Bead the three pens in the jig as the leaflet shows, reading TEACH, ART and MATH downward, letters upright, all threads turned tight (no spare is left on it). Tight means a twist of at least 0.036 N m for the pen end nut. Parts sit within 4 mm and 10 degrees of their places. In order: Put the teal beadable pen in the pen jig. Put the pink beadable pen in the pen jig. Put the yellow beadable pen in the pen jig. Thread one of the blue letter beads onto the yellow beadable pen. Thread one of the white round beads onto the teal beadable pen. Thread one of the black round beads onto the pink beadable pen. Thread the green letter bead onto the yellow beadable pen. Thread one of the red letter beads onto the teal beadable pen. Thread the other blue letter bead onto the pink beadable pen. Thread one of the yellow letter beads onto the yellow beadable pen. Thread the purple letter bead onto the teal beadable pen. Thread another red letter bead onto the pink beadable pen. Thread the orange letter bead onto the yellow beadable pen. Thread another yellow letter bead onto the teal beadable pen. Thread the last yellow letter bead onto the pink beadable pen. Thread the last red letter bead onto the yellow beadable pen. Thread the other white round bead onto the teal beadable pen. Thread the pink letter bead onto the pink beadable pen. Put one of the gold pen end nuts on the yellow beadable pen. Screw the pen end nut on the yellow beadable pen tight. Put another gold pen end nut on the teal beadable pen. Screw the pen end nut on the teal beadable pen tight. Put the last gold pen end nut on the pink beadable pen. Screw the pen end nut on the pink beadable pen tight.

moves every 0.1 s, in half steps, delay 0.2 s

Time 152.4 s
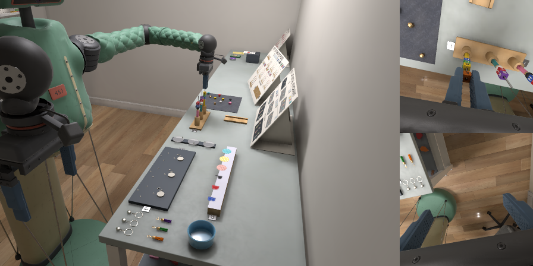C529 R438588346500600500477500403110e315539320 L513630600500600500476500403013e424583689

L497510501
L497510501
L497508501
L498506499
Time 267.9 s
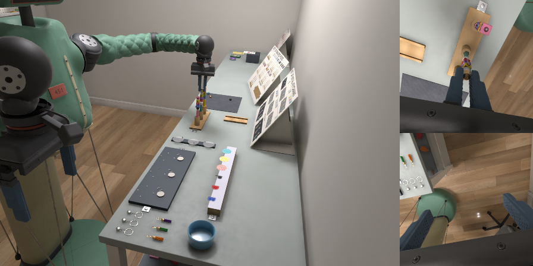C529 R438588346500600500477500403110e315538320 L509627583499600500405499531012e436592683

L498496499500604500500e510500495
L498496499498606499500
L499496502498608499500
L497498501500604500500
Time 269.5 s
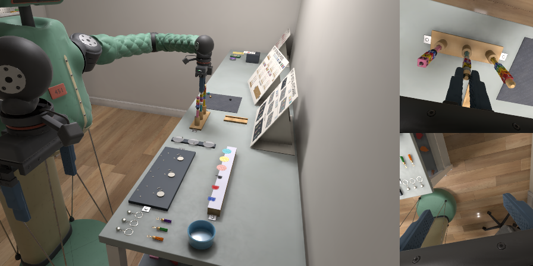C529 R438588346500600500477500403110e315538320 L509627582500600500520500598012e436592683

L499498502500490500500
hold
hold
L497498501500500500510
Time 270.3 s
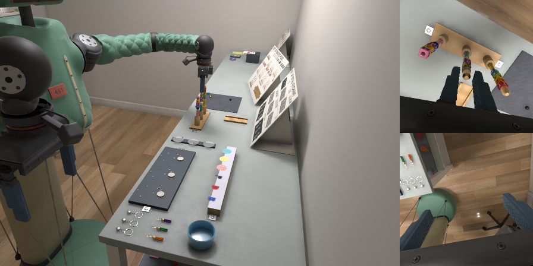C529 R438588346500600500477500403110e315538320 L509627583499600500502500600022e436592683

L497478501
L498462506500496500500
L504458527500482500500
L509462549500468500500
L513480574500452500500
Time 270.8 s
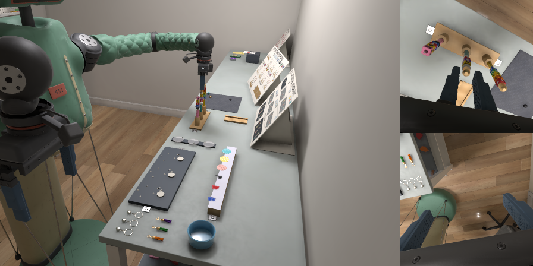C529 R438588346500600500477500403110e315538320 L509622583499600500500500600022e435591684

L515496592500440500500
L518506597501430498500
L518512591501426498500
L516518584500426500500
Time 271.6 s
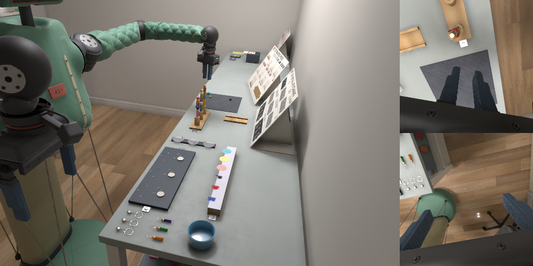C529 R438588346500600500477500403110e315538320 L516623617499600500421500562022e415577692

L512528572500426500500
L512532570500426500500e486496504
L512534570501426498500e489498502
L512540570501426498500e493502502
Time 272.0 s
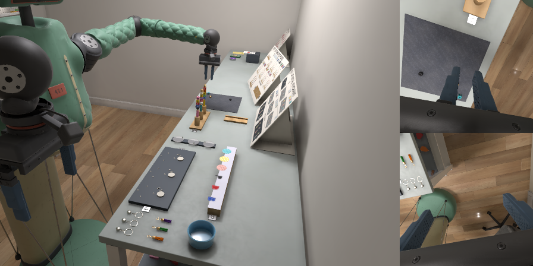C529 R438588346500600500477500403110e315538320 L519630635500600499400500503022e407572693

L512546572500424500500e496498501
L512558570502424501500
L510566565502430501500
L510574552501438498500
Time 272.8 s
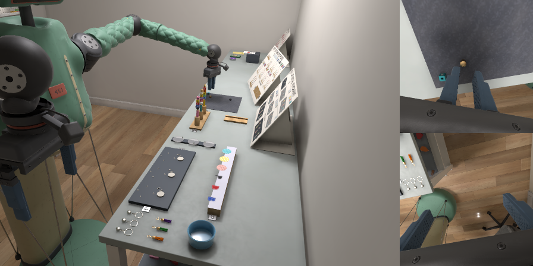C529 R439588347500600500477500403110e315538320 L525656660500600500444500417022e407572694

hold
hold
hold
hold
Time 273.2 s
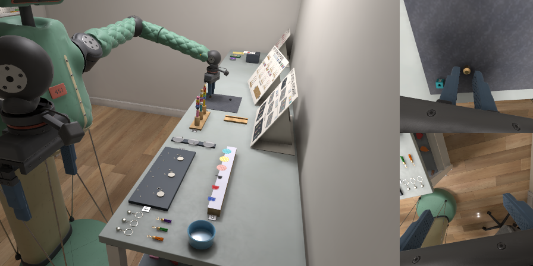C529 R439588347500600500477500403110e315538320 L525661661500600500448500415022e407573693

hold
L497496497
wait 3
L498506499
L498518499
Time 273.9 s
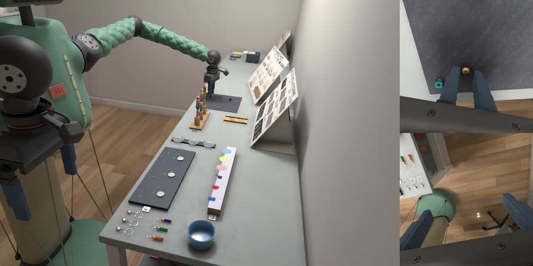C529 R438588346500600500477500403110e315538320 L525661660500600500447500415022e407573693

L498522499
L496520499
L496510499501500498500
L498500499501500498494
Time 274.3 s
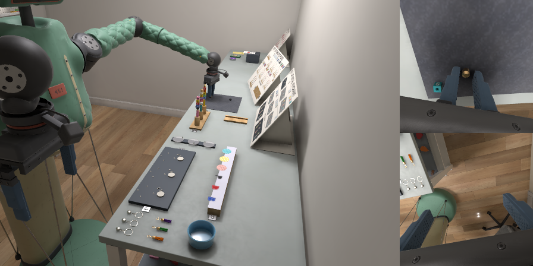C529 R438588346500600500477500403110e315538320 L525664661500600500447500415022e408574693

hold
hold
L497496497500500500494
L499496497500500500494
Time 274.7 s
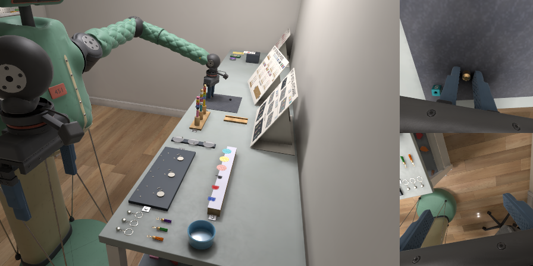C529 R438588346500600500477500403110e315538320 L525666661500600500447500415016e408574693

L498496499500500500496
L498494499
L496476499
L496454494500496500500
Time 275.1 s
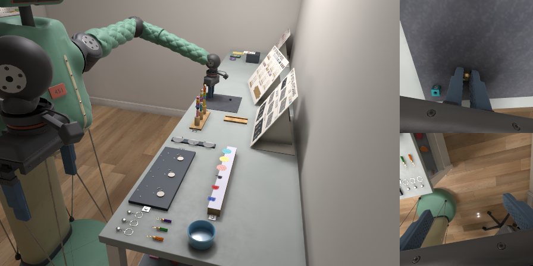C529 R439588346500600500477500403110e315538320 L525666660500600500447500415012e408574693

L493432478500482500500
L489416458500470500500
L486414442500462500500
L483418431500454500500
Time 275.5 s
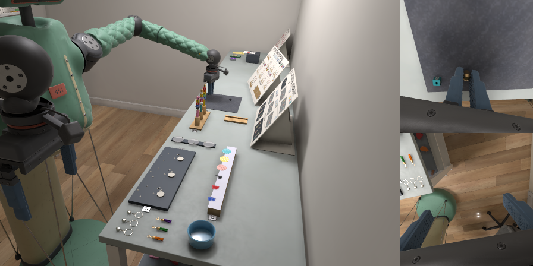C529 R438588347500600500477500403110e315538320 L524658659500600500453500412012e406572694

L482424424500446500500
L481428420500442500500
L480432415497438501500
L480438415497436501500
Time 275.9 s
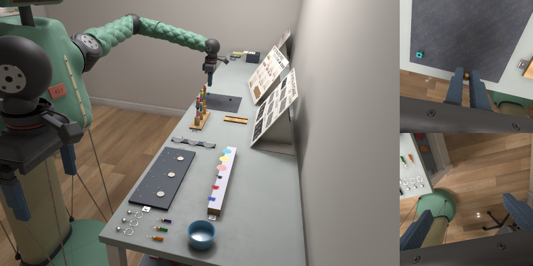C529 R438588346500600500477500403110e315538320 L521639642501600501490501400012e406571694

L479444413500434500500
L479448408500432500500
L477452406500432500500
L476456403499432502500
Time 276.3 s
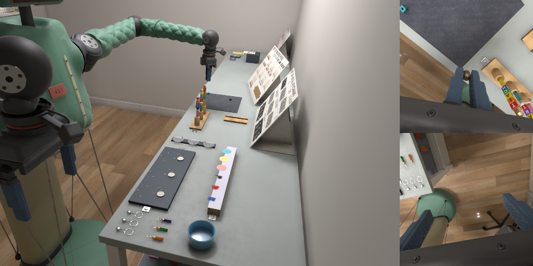C529 R438588346500600500477500403110e315538320 L517626623501600500538500407012e412575692

L478462404497432501500
L477468399498434499500e574544475
L476474397500436500500e580540470
L475480399500442500500e585544461
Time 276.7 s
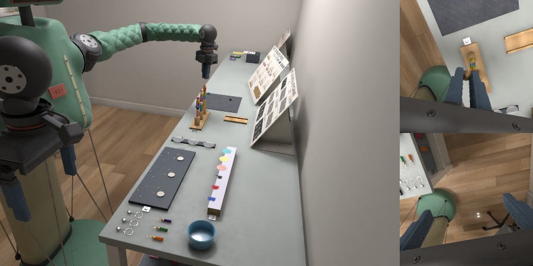C529 R438588346500600500477500403110e315538320 L513618605500600500574500433012e421582690

L475488399499448502500e589548454
L475498399497450501500
L479508408498460499500
L482516424500470500500
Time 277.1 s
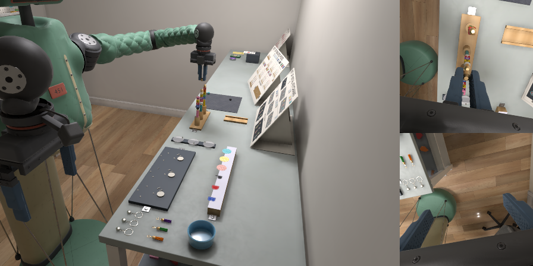C529 R438588346500600500477500403110e315537320 L508614583500600501596500471012e438590682

L486524453500482500500
L492528480500492500500
L497516497498496499500
hold
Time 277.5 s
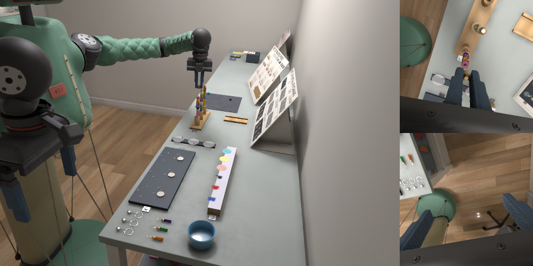C529 R439588346500600500477500403110e315537320 L504619566500600501600500495012e450598674

L499498504
hold
hold
hold
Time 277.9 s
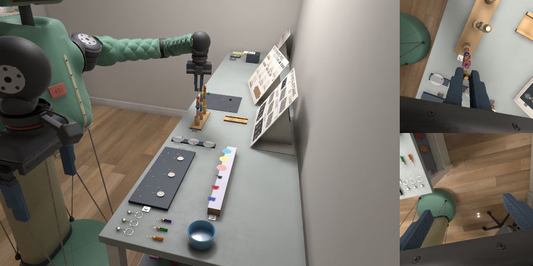C529 R438588346500600500477500403110e315537320 L504620565501600500600499496012e450598674

L497498501
hold
L497498503
L498500506
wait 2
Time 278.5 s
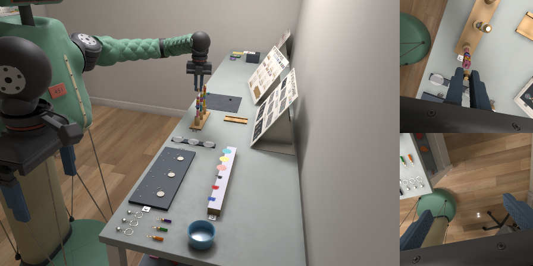C529 R438588346500600500477500403110e315537320 L504620565501600500600499496012e450598675

L497498501
hold
L497500501
L499504502
L499506502
L499506502
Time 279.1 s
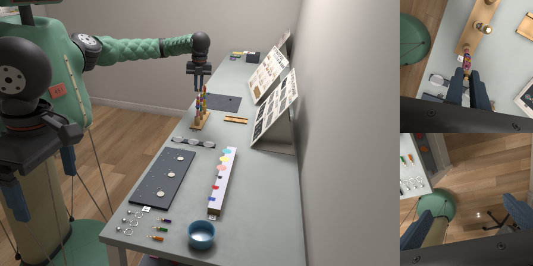C529 R438588346500600500477500403110e315537320 L504621566501600500600499496012e450598675

L497508501499500502500
L497508501
L499506502
L499506502
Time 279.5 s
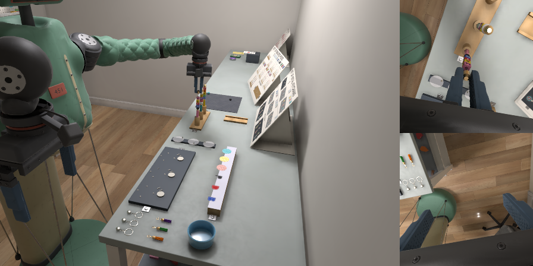C529 R438588346500600500477500403110e315537320 L504623566500600500600500496012e449599675

L497508501
L497508501
L497506501
L497506501
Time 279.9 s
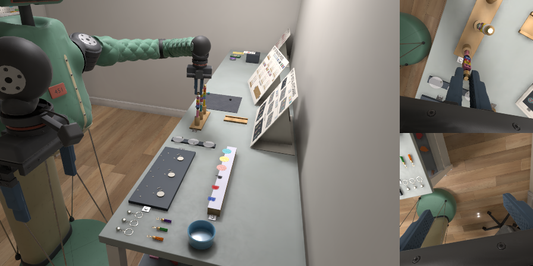C529 R438588346500600500477500403110e315537320 L504625566500600500600500496012e449599675

L497506501
L499506502
hold
L497498501
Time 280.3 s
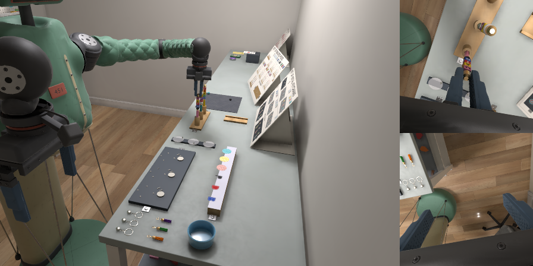C529 R438588346500600500477500403110e315537320 L504627566500600500600500496012e449600675

hold
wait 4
L499498502
L501498503500508500500
L501498503500546500500
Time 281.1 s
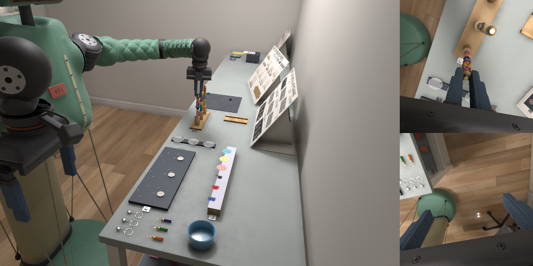C529 R438588346500600500477500403110e315537320 L504627566500600500600500496012e449600675

L499498502500588500500
L497498501500606500500
L497498501501612498500
L497498501499612497500
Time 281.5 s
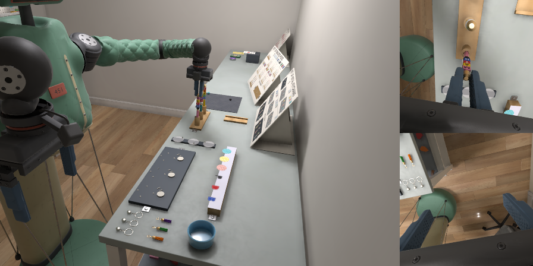C529 R438588346500600500477500403110e315537320 L505627566499600500589501454012e449600675

L499498502498612499500
L499498502500610500500
L499498502500610500500e505500498
L497498501500612500500
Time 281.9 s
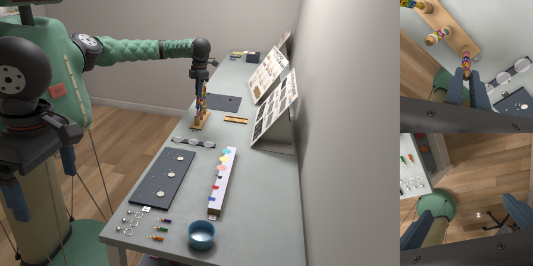C529 R438588346500600500477500403110e315537320 L505627566500600500515500401012e449601675

L497498501500610500500
L497498501498610499500
L499498502498610499500
L499498504500610500500
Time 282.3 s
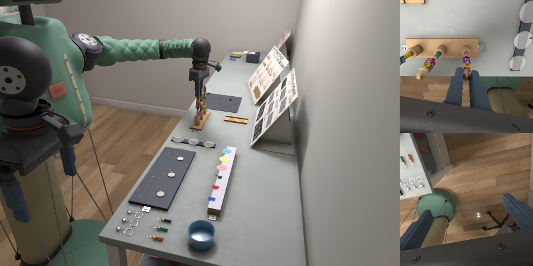C529 R438588346500600500477500403110e315537320 L505627566500600500436500423012e449600675

L497498501500610500500
L497498501500610500500e508498494
L499498502500612500500
L499498502500612500500
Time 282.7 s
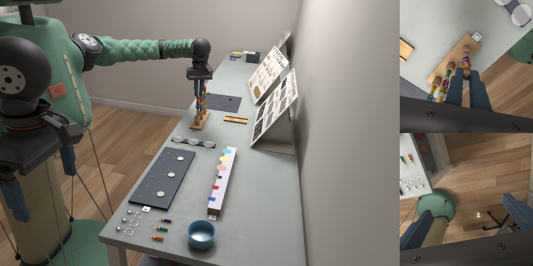C529 R438588346500600500477500403110e315537320 L504627566500600500400500494012e449600675

L499498502500608500500
L497498503500612500500
L497498503500614500500
L499498502500610500500
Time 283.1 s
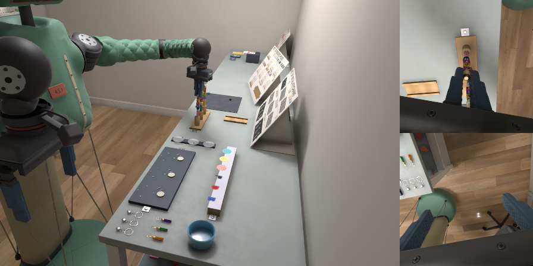C529 R438588346500600500477500403110e315537320 L505627566500600500423500563012e449600675

L499498502499610502500
L497498501500610500500e505498498
L497498501500610500500
L497498501500612500500
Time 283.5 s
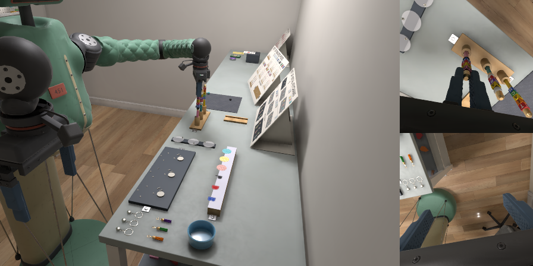C529 R438588346500600500477500403110e315537320 L505627566499600500495500600012e449600675

L499498502500602500510
L499498502500566500507
L499498502500524500500
hold
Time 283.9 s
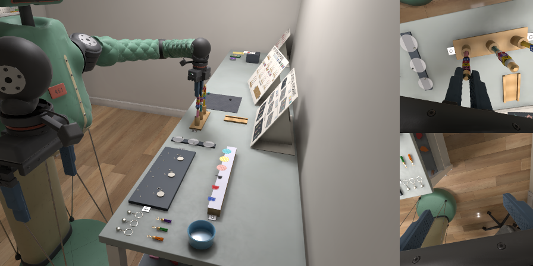C529 R438588346500600500477500403110e315537320 L505627566500600500568500573019e449600675

L497496501500492500500
L497496501500452500500
L497498501500412500500
L497498503500394500500
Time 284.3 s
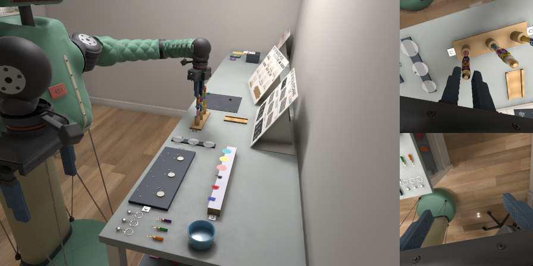C529 R438588346500600500477500403110e315537320 L505627566500600500564500577019e449600675

L497498503500390500500
L499498502500386500500e505498498
L499500502500390500500
L497498501501390498500
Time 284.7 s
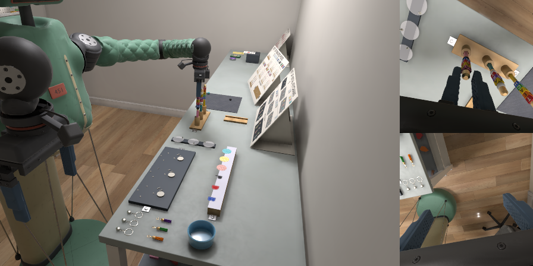C529 R438588346500600500477500403110e315537320 L505627566499600500480500598019e449600675

L497498501501390498500
L497498501500388500500
L499498502500386500500
L499498502500390500500
